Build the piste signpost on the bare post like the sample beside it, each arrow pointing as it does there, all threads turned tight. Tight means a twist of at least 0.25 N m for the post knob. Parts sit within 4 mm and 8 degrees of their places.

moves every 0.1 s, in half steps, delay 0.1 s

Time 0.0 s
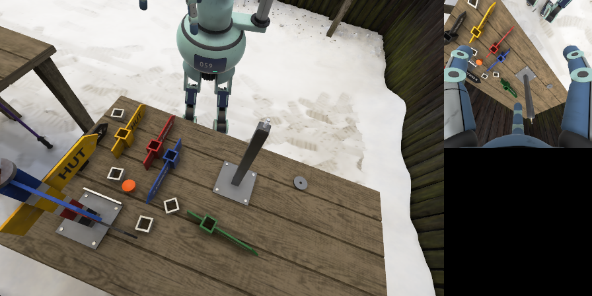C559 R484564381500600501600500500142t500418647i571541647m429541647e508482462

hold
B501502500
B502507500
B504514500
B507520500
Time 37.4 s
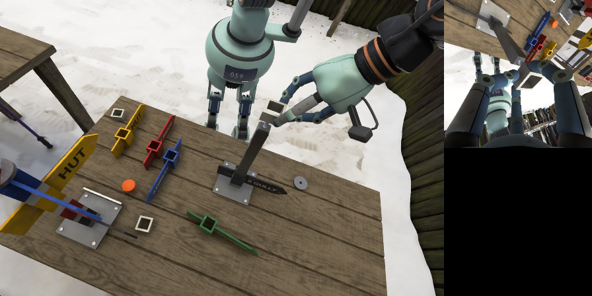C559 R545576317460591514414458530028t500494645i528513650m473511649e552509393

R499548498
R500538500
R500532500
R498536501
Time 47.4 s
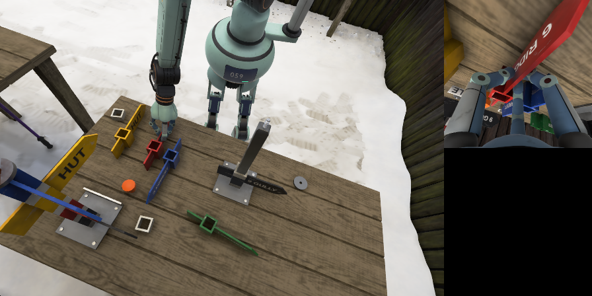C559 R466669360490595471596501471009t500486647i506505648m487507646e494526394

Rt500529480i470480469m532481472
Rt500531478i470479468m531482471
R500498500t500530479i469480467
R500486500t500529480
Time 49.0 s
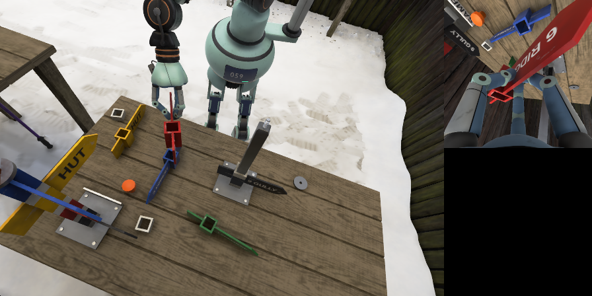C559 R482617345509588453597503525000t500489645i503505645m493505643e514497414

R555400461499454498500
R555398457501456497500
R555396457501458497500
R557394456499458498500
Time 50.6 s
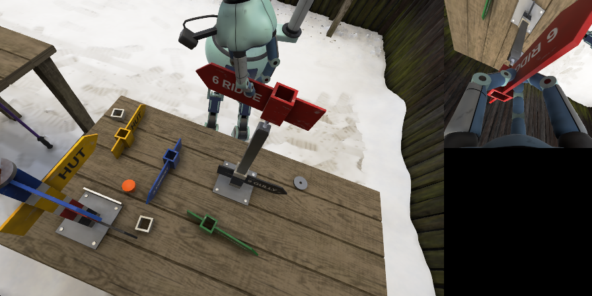C559 R524566325534594489535499594000t500489645i503505645m493505643e530493413

R498510501498498501500
R498520501497494499500
R497538499497492499500
R496552500496490500500
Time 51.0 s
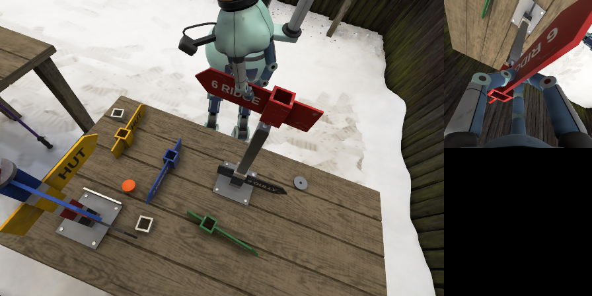C559 R524570325534593489532500595000t500489645i503505645m493505643e530494413

R496546500
R498536501
R500532500
R500538500
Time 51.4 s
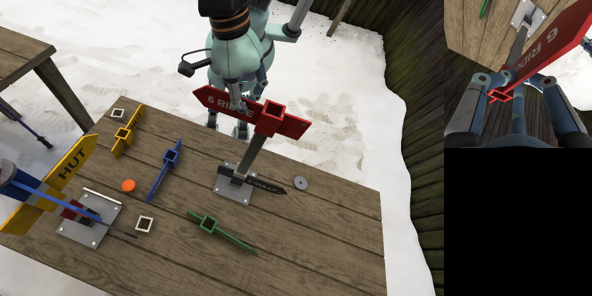C559 R524580325535593488528501596000t500489645i503505645m493505643e529495411

R500558500
R500578500
R500590500
R500598500
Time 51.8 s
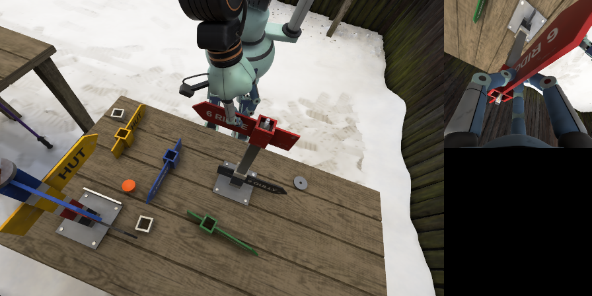C559 R523597325535593488528501596000t500489645i503505645m493505643e527499405

R500598500
R500600500
R500600500
R500598500
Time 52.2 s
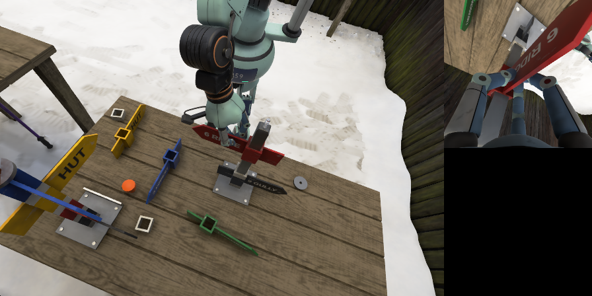C559 R523616325535593489528501596000t500489645i503505645m493505643e525504399

R500590500
R500578500
R500556500
R501536502
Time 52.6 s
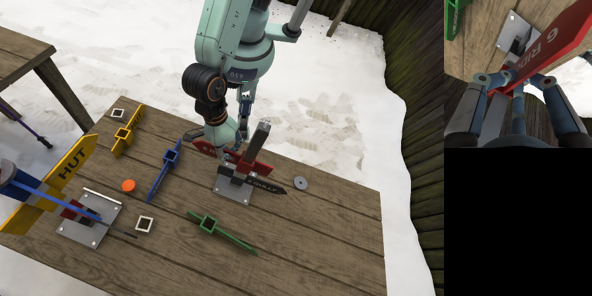C559 R523635325535593489528501596000t500489645i503505645m493505643e522513390

R500516500
hold
hold
R502498499500498500500t500512492i484487486m513491492
Rt500489498i510502500m488506503
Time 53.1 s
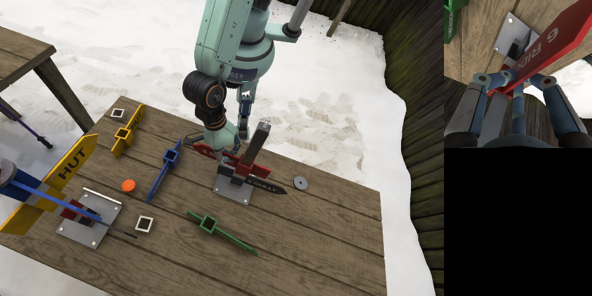C559 R523638325535593488528502596000t500489645i503505645m493505643e522516388

Rt500489497
R500500500t500489496i510504500m488507502
Rt500490500i512505502m489507502
Rt500495503i513507502
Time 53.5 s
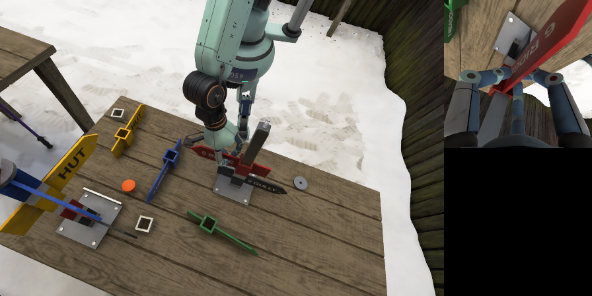C559 R524638325535593489527502596020t500479642i511507644m483510646e522516388

Rt500498504i511507502
Ri507504501m498501500
Rt500501502
Rt500500501
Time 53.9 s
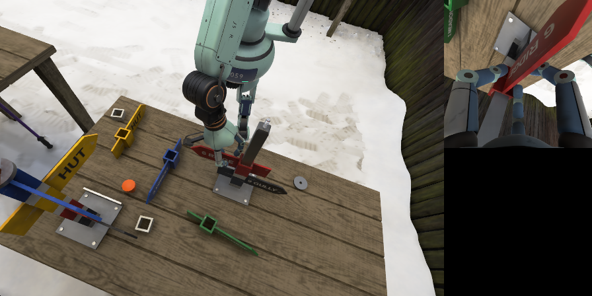C559 R524638325535593489527501596039t500473646i524514646m476514647e522516388

hold
hold
R496486502t500487500i509506500m490505500
R486470504500502500500t500482500i514508500m486508500
R468452512502508499500
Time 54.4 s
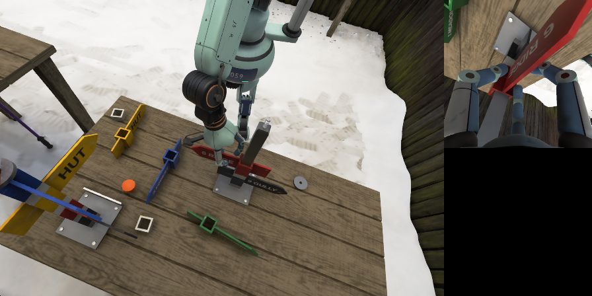C559 R523637325535593489527502596044t500470647i526515647m474515647e522515389

R449442522505518496500i507504500
R430458534509534492500
R417480544513548490500
R415498550515554489500
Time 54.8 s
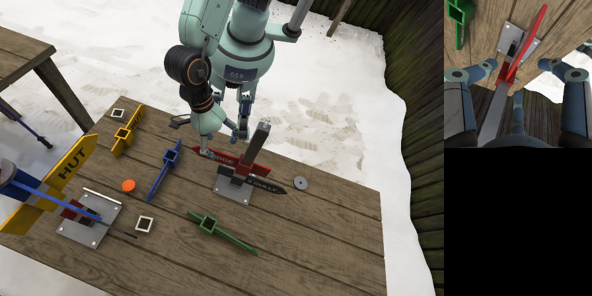C559 R512627330536592486542497591072t500456647i538522647m462522647e518510395

R415508552515558489500
R420516552514558487500
R423518553514558487500
R423520555514558487500
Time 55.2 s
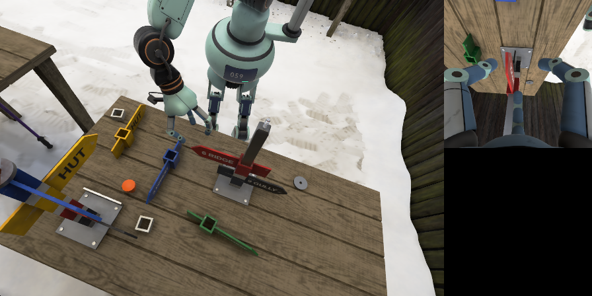C559 R494628340537591481575483564073t500456647i538522647m462522647e509509400

R424522557513558490500
R424526557513558490500
R425528558512558488500
R423530559512558488500
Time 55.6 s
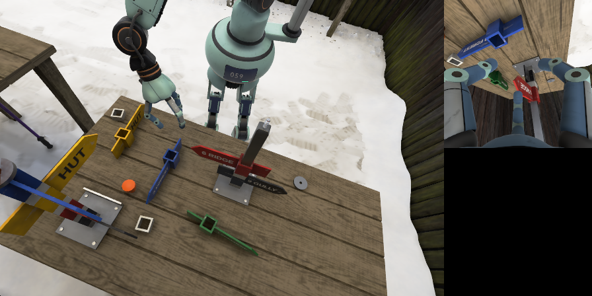C559 R477632352535590474593471524073t500456647i538522647m462522647e499510405

R425532558511556491500
R425532558511556491500
R427532562510558489500
R428532561509556490500
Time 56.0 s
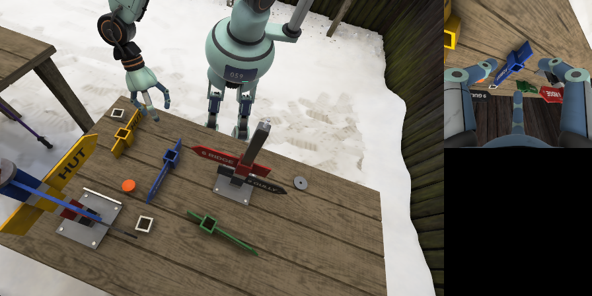C559 R460639365530590467590462479073t500456647i538522647m462522647e488514411

R429532563509556490500
R429530563509558490500
R429528563509560490500
R429526563507560491500
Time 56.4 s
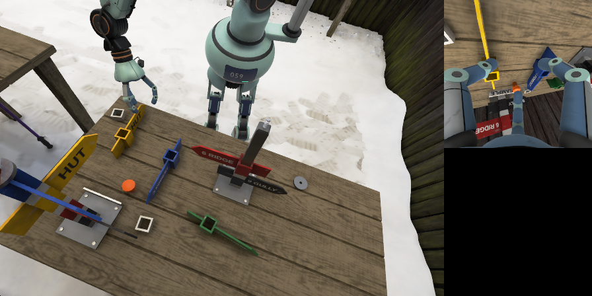C559 R442647380521590461565458437073t500456647i538522647m462522647e476520419

R429526563507558491500
R430524560506556493500
R429526563506558493500
R437530555504554494500
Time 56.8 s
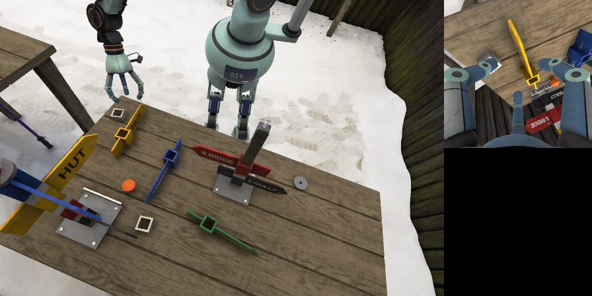C559 R428652392511591459533458416073t500456647i538522647m462522647e470524425

R444536546503548497500
R463538525501534497500
R481534506502518499500
R493520499
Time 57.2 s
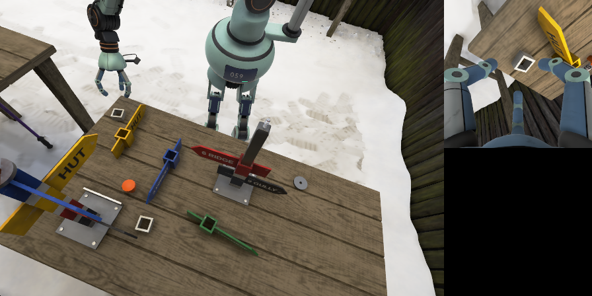C559 R416659401500591459500459409073t500456647i538522647m462522647e464530431

R499506498500502500500
R500500500
hold
Rt500510500m499500500
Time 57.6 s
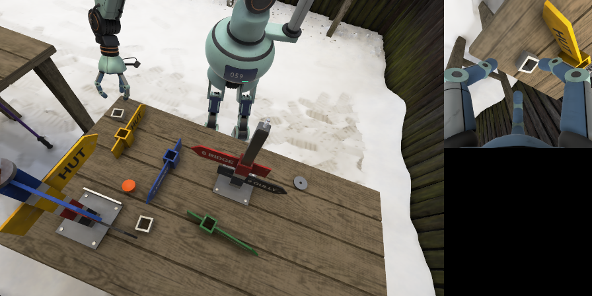C559 R415662401499591459497459409073t500456647i538522647m462522647e463532430

Rt500514503
Rt500512504
Rt500514502
Rt500519499
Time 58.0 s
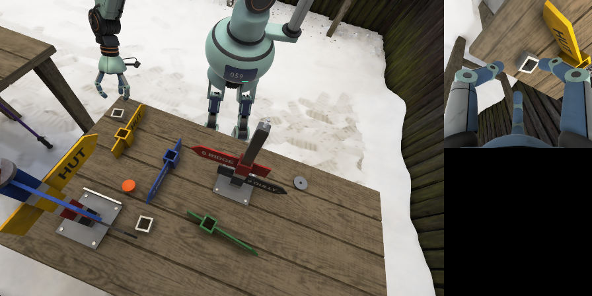C559 R415662401499591459497459409065t500467649i538522647m461522647e463532430

Rt500521496
Rt500516496
Rt500509497
hold
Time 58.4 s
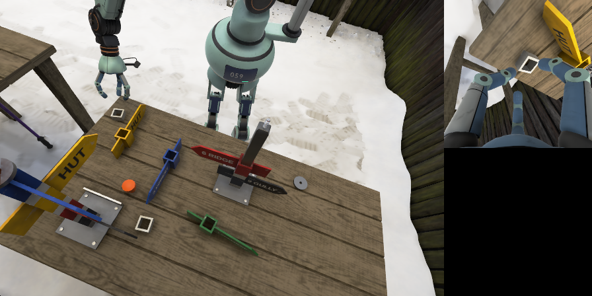C559 R415662401499591459497459409050t500490647i538522647m461522647e463532430

hold
R501506497
R501514493
R501530487
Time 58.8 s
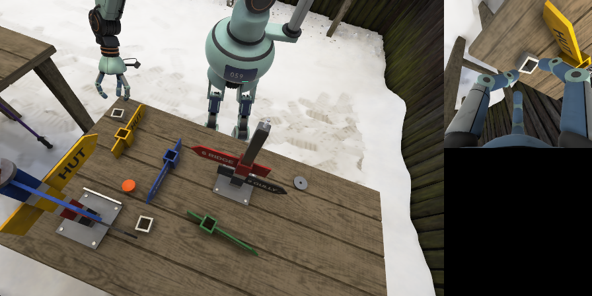C559 R415663401499591459497459409047t500494646i538522647m461522647e463532430

R500542480
R499548478
R501548478
R501540482
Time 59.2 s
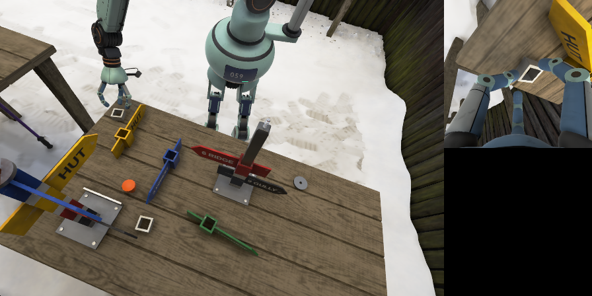C559 R415672396499591459497459409047t500494645i538522647m461522647e460539427

R500526489
R500512496
hold
hold
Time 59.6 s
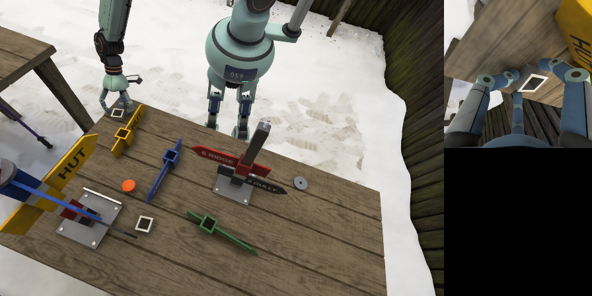C559 R415677394499591459497459409047t500494645i538522647m461522647e459545425

Ri491495500m509495500
Ri488493501m512494501
Ri488493501m512494501
Ri488493500m512493500
Ri487493499m513493499
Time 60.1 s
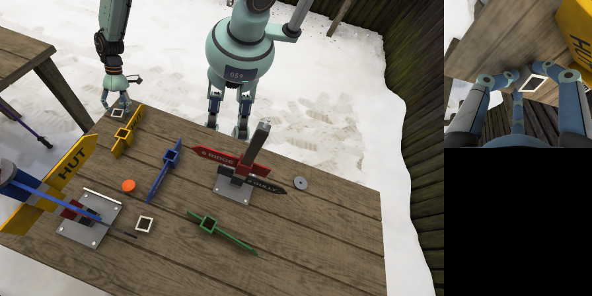C559 R415677394499591459497459409033t500494645i529516648m471517648e459544425

Ri485493498m514493498
Ri485495497m515494497
hold
hold
R500486500
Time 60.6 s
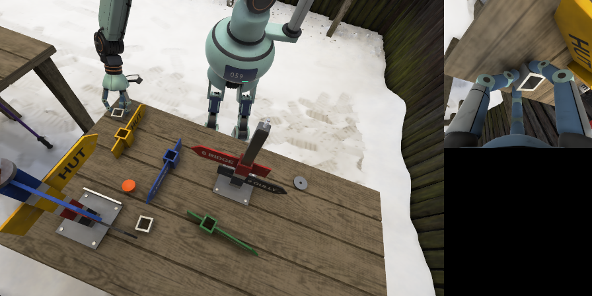C559 R415676394499591459497459409029t500494645i527513649m472513649e459544425

R501466497
R509438485500494500500
R520416472499490498500
R542408456501482497500
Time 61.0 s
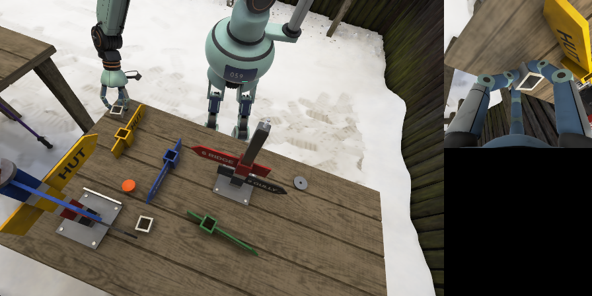C559 R416669393500591459499459409028t500494645i527511649m472511649e462538425

R562406441501474497500
R576416435501470497500
R583422434503468497500
R586426437502466495500
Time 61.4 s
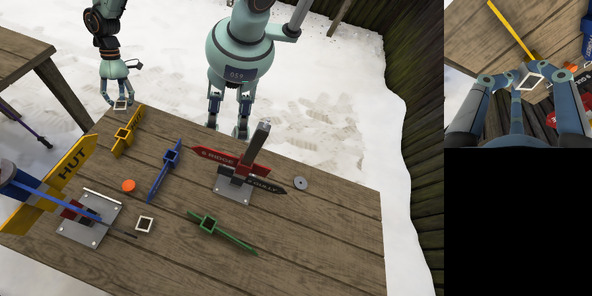C559 R431647380509592461517460410028t500494645i527511649m472511649e478519418

R592424436502464495500
R592428441503466497500
R594428445501468497500
R597426443501468497500
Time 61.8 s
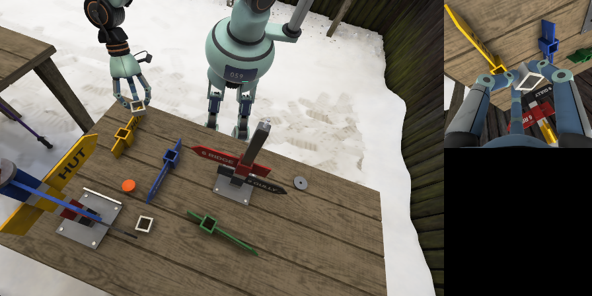C559 R451631367520592467539461416028t500494645i527511649m472511649e493508415

R593426443501468497500
R590424442498470496500
R588422441497472497500
R587420439497474497500
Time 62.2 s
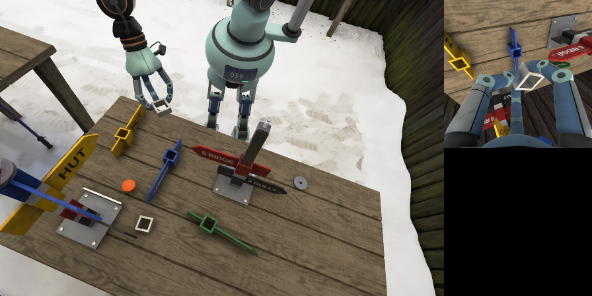C559 R470616356527592472554461426028t500494645i527511649m472511649e504501414

R587420439497476497500
R588418441495474498500
R585418444495474498500
R590418446496474500500
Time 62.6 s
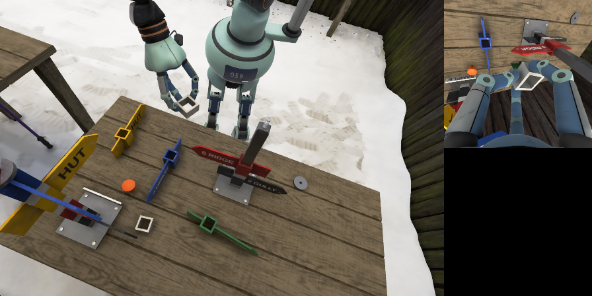C559 R489599344533591475568459439028t500494645i527511649m472511649e517496415

R592422450496476500500
R596428450497474499500
R600436448498474501500
R600452448498476501500
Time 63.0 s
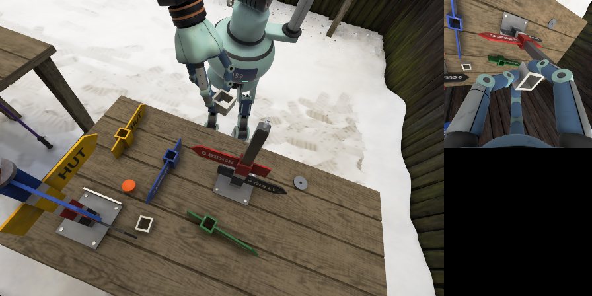C559 R510581333537591480578458454028t500494645i527511649m472511649e526493416

R592468452498478501500
R571484463498484501500
R546494476500490500500
R524498490
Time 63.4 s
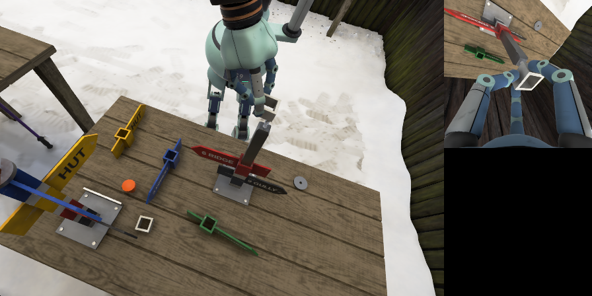C559 R530574323538592486586460467028t500494645i527511649m472511649e531494412

hold
R500500500
hold
hold
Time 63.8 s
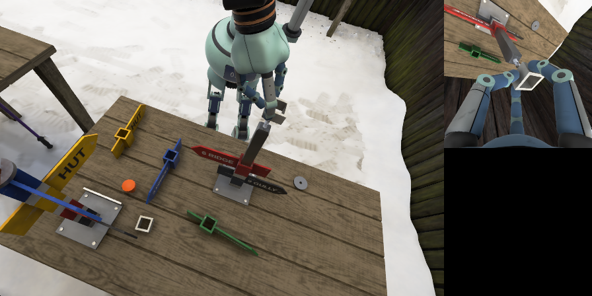C559 R533573321538591487586460469028t500494645i527511649m472511649e532495411

R498510501
R498522501499498498500
R496540500498496496500
R492550497498498496500
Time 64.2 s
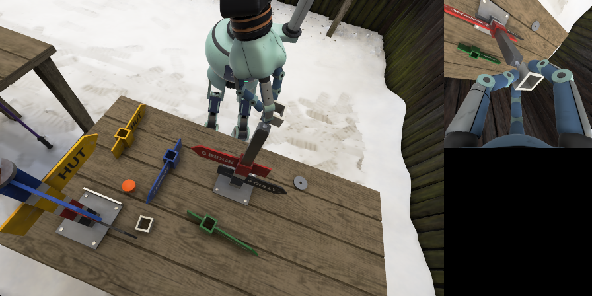C559 R533577322539591487586459470028t500494645i527511649m472511649e531495410

R493548499498500496500
R496538500499500498500
R500532500
R502534499
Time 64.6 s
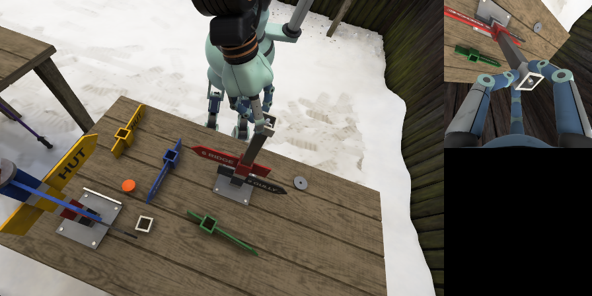C559 R531586321541590486585457471028t500494645i527511649m472511649e529497407

R500548500
R500566500
R500582500
R500592500
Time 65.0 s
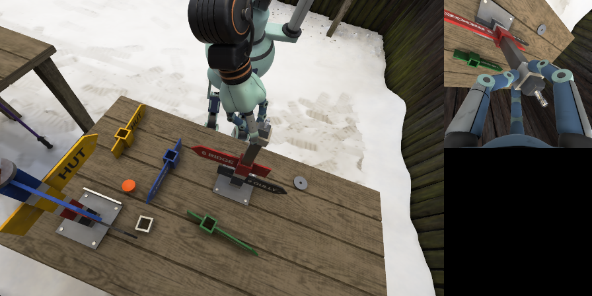C559 R532598321541590487585457471028t500494645i527511649m472511649e528500404

R500596500
R500594500
R500584500
R500572500
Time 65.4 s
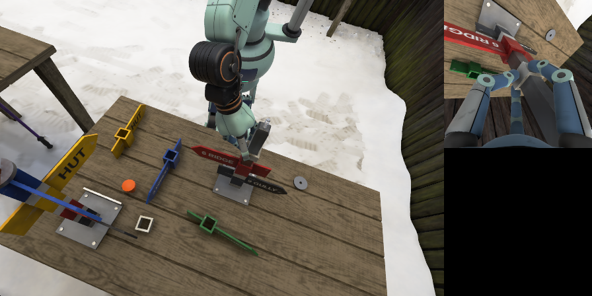C559 R532619321541590487585457471028t500494645i527511649m472511649e526507395

R500554500
R500532500
R501516502
hold
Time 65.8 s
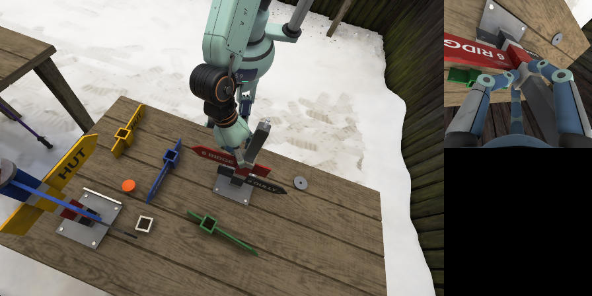C559 R532629321541590487585457471028t500494645i527511649m472511649e525513390

hold
hold
Ri514508500m486508500
hold
Ri515509500m485509500
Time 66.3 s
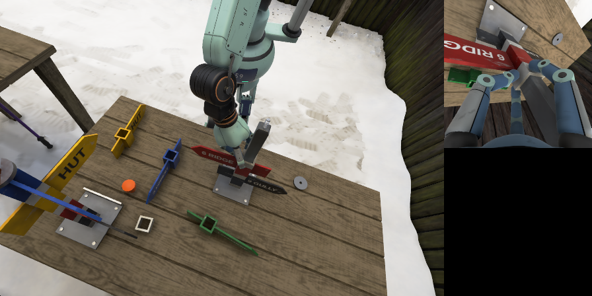C559 R532629321541590486585457471034t500494645i531514650m468514649e525513390

Ri509507498m491507498
Ri502504498m499504498
Ri498502498m503502498
hold
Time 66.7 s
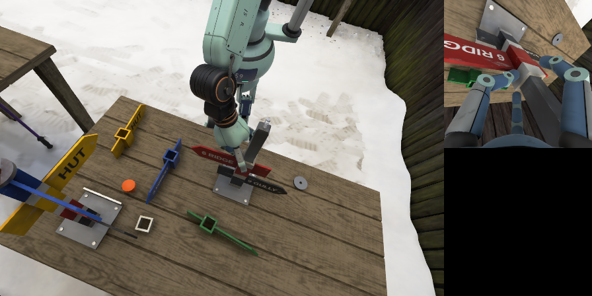C559 R532629321541590486585457471050t500494645i541522648m459522648e525513390

Ri498500499
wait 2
R494486501t500475502i494497500m507497500
R483470505t500470501
R458454518498500501500t500474500
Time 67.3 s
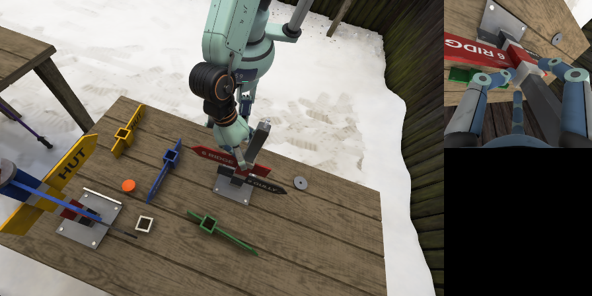C559 R530626322541590486585457471055t500474647i535520647m465520647e524511392

R432450529495500504500
R407478547493498509500
R391512560492498512500
R388536568491498515500
